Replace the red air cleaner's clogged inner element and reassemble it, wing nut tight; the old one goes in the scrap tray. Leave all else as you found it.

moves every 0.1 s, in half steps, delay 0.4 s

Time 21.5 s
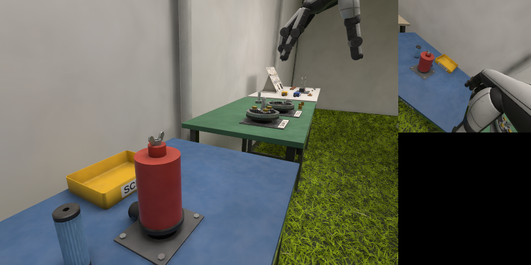C518 R578497396500600499410500543136t521485675i530648677m506649678r482650673l460647646e612441284

hold
Ri499500500m500498500
Ri497500500m500473498r500485502l500497502
Ri494500500m501437479r501441491l502469509
Ri493500499m502424446r502417458l509424494
Rm503447440r503432425l510415454
Rm502479459r502471436l506449436
Rm501496485l501487452
Rm500499492r501500493l500501483
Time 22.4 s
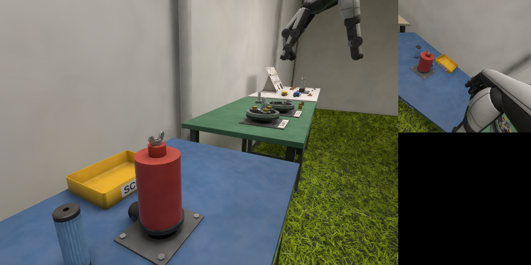C518 R578497396500600499410500543117t521484675i525648677m506597665r483605669l462624654e612441284

Ri500501500m500500494r501500498l501502492
R484504491t500506501i500496500m500500495
R462512478t500511501i500490500
R440520463t500514501i500488500
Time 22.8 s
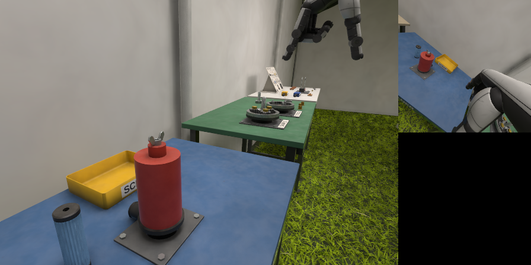C518 R578497396500600499410500543097t521484675i522643678m509562612r485557596l469554590e612441284

R428524456t500513500i500489500
R423524453502502501500t500512500i500488500
R422524455t500512500i500489500
R421526452t500513500i500489500
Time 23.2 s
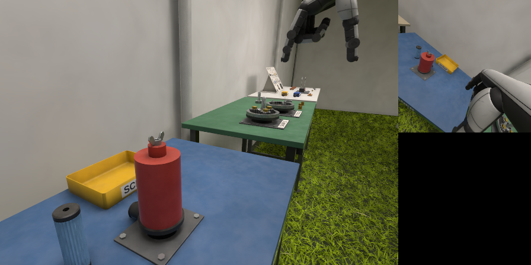C518 R573499393500600499410500543084t522493676i522635678m509562606r486557594l470556585e612441281

R422526455t500512500i500489500
R422526455t500510500i500489500
R422526455t500510500i500495500
R421526452501502503500t500499500
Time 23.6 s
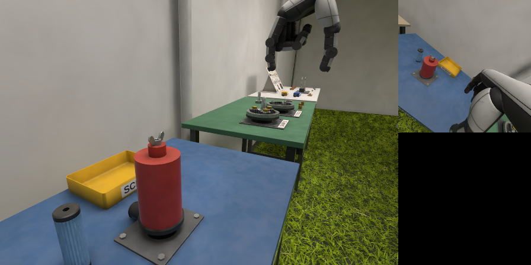C518 R556505383501600499410501544060t522509677i522620678m509562606r486557594l470556585e615442274

R423526453t500508499i500490498m500500498r499501498l500500498
R423526453t500501500i500498500m501500500r499500499l500499500
R422526455t500506500i500495500m501500500
R422526455t500500501i500504501m500500501r500500501l500500501
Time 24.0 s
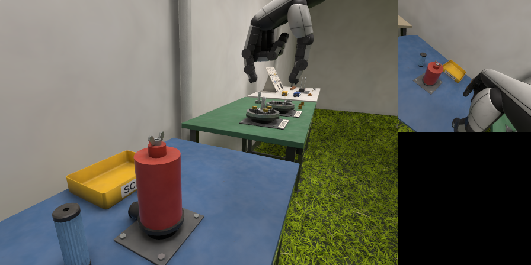C518 R539511374501600499410501544041t522523677i522609678m509562605r486557594l470556585e619442273

R420528454
R422526455501502503500t500499500
R424526456
R423524453
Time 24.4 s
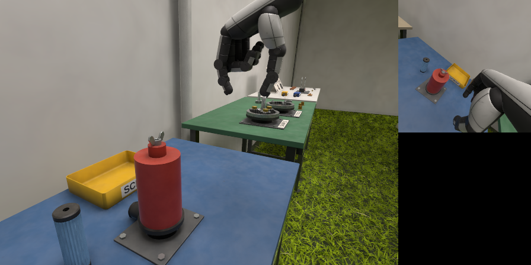C518 R522517364501600500411501545035t522526677i522604678m510562605r486557594l470555584e620442276

R424524456
R436518463
R455512474
R476506486
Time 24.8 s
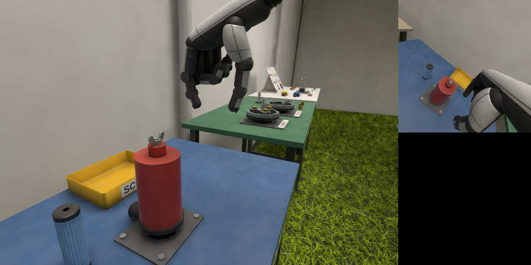C518 R506523354502600500411501546037t522526677i522607678m509562605r486557594l469556585e616441282

R491506495
hold
hold
hold
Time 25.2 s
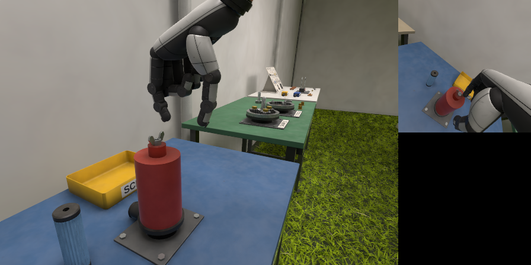C518 R494526347501600500411501546037t522526677i522607678m509562605r486557594l469556585e612441285

hold
hold
hold
hold
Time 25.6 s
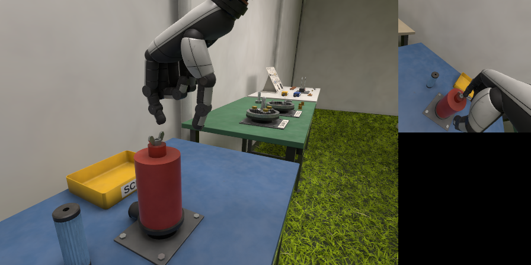C518 R493527347501600500411500546037t522526677i522607678m509562605r486557594l469556585e612441285

hold
R506514501
R511528502
R509532501
R506528501
R504526500
R503524502
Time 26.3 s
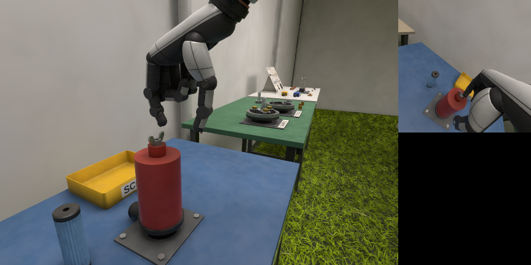C518 R494530347501600500411501546037t522526677i522607678m509562605r486557594l469556585e612441285

R503514511
R502502524
R497496529
R492498526
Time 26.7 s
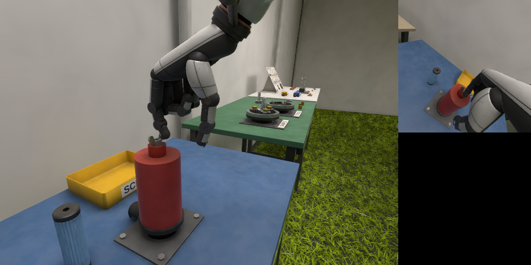C518 R495537347501600500411501546037t522526677i522607678m509562605r486557594l469556585e610441286

R485500519
R478500515i499503500
R471500506i498504500
R465500496i498505500
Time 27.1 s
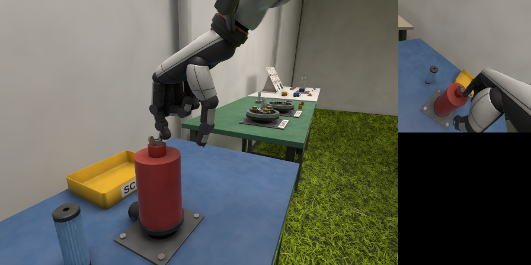C518 R494537352501600500411501545036t522526677i523605678m509562605r486557594l469556585e608441288

R469500482i499506500
R477498471i500506500
R491498463
R504498461
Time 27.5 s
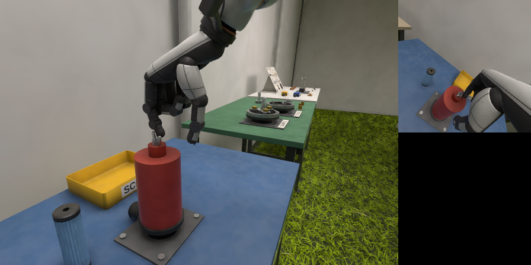C518 R488537354501600500411501546036t522526677i521604678m509562605r486557594l469556585e603442291

R519498467499500502500
R527498476i501496501
R534498489i501494501
R537498500i501492500
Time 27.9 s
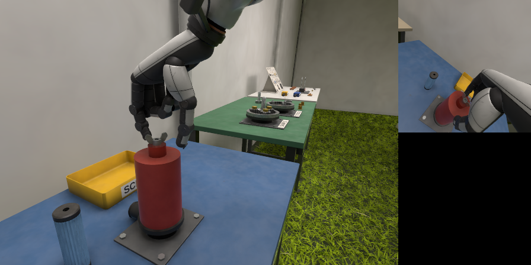C518 R485537347501600500411501546040t522526677i520612678m509562605r486557594l469556585e604441290

R534498517i501491499
R526500527i501492499
R514498520i500495499
R507498508
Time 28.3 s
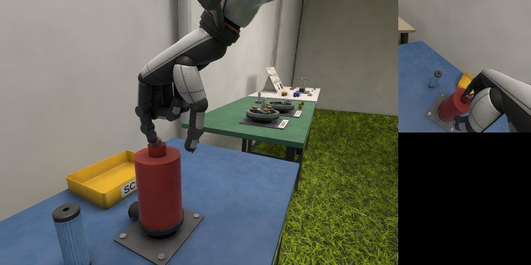C518 R491537344500600500411500546040t522526677i521612679m509562605r486557594l469556585e610441286

Ri499500500
hold
Ri499502501
Ri499503501
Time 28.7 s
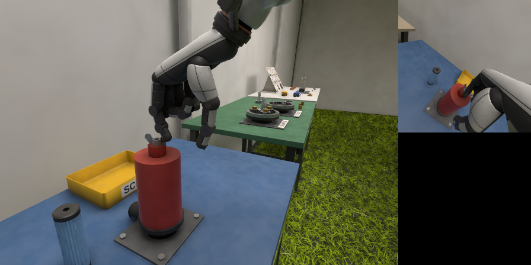C518 R495537348500600500411500546036t522526677i522603677m509562605r486557594l469556585e610441286

Ri498503500
Ri498504500
hold
Ri499504500
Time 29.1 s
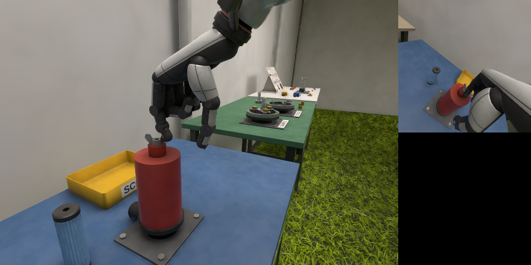C518 R495537348500600500411500546036t522526677i522604678m509562605r486557594l469556585e610441286

R499500513i499504500
R496498528i499504500
R487498531i499504500
R478500527
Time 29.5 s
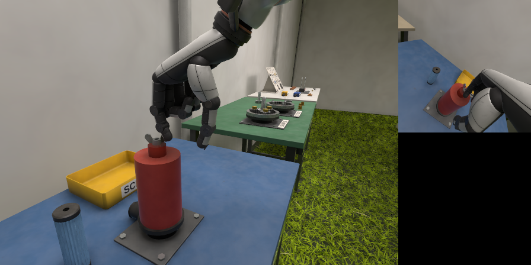C518 R495537348500600500411500546036t522526677i521605678m509562605r486557594l469556585e610441286

R470500515i500505500
R467500502
R469500487
R475500474i500504501
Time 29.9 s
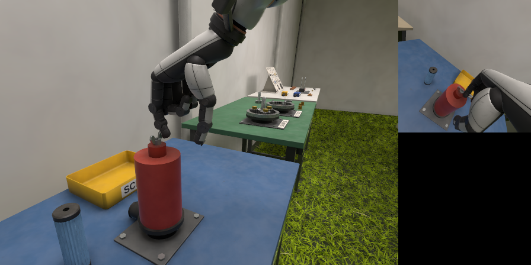C518 R492536353500600500411500546036t522526677i521605678m509562605r486557594l469556585e606441289

R487500467
R499500462
R513498466i501498500
R524498470i501496500
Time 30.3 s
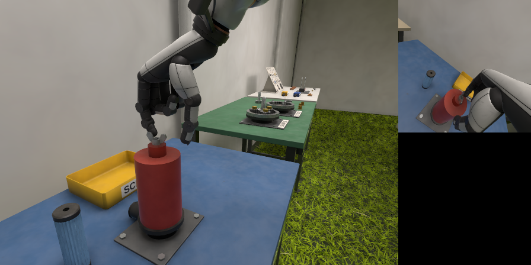C518 R486537352500600500411501546039t522526677i521610678m509562605r486557594l469556585e602442291

R534498485i501495499
R536498498i501493499
R535498511i501492499
R530498524i501492499
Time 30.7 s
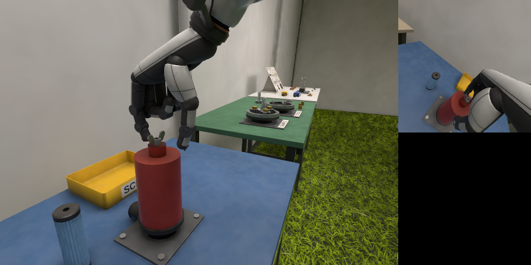C518 R487537345500600500411500546041t522526677i521613679m509562605r486557594l469556585e606441288

R518500533i500494500
R504498537i499497500
R490498533
R479500529i498502500
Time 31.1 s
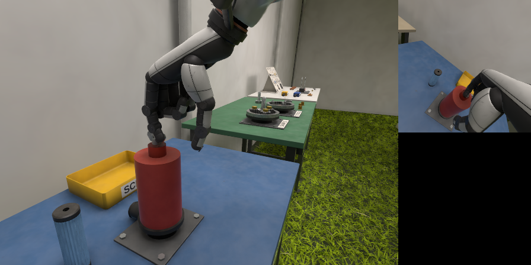C518 R494536346500600500411500546037t522526677i522606678m509562605r486557594l469556585e611441286

R471500518i499504500
R467500506i498507501
R469500489i499508501
R472500477i499509501
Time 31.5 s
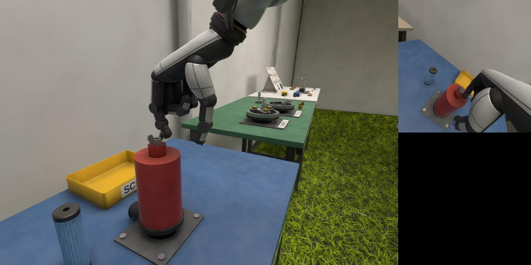C518 R492536353500600499411500545034t522526677i522600677m509562605r486557594l469556585e606441289

R484498468i500507501
R494498462i500505500
R509498464i501501500
R522498469i501498500
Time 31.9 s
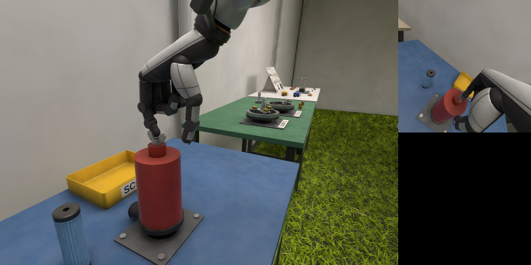C518 R486536352500600500411500546037t522526677i520607678m509562605r486557594l469556585e602442291

R532498481i501495500
R536498493i501493500
R534500508i501491499
R531498522i501490499
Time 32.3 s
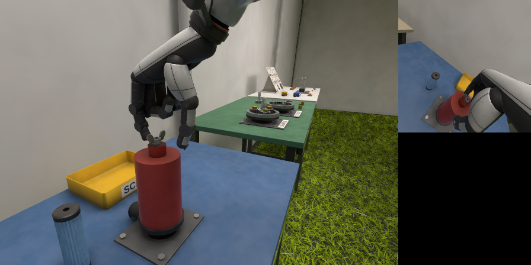C518 R487536345500600500411500546041t522526677i520614678m509562605r486557594l469556585e606441288

R519498532
R508498539i500496500
R493498535i499499500
R482500531i499501500
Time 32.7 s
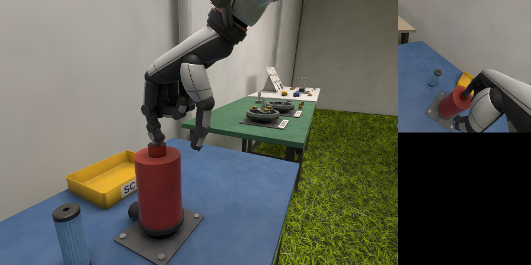C518 R494536346500600500411500546038t522525677i522607678m509562605r486557594l469556585e611441286

R473500519i499504500
R467500509i498506501
R467500493i498508501
R471500479i498509501
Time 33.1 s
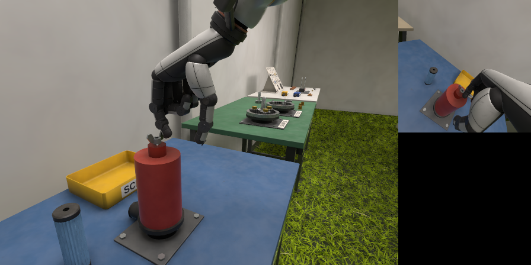C518 R493536353500600499411500545034t522526677i523600677m509562605r486557594l469556585e607441288

R481498468i499508501
R491498463i500505500
R508498463
R519498467i502498500
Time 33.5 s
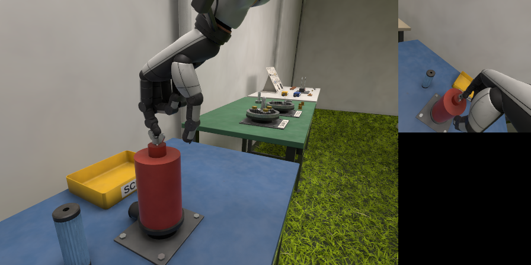C518 R486536352500600500411501546036t522526677i520606678m509562605r486557594l469556585e603442291

R528498479i502496500
R534498492i502494500
R535498507i501492500
R533498519i501491499
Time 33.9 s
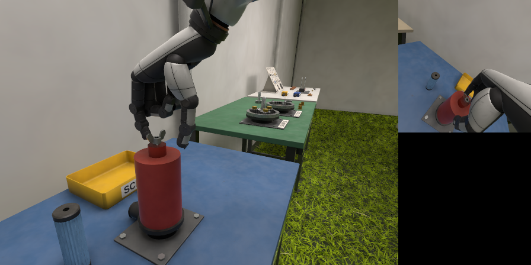C518 R487536345500600500411500546041t522526677i520614678m509562605r486557594l469556585e606441288

R522500531i500491499
R510498538
R495498536
R484498532i499501500
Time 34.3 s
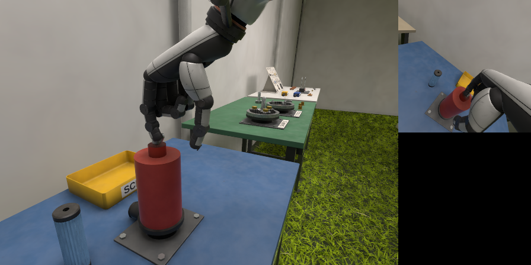C518 R493536346500600500411500546038t522525677i522609678m509562605r486557594l469556585e611441286

R472500521i498503500
R467500509i499504501
R470498492i500503501
R474498481i500502500
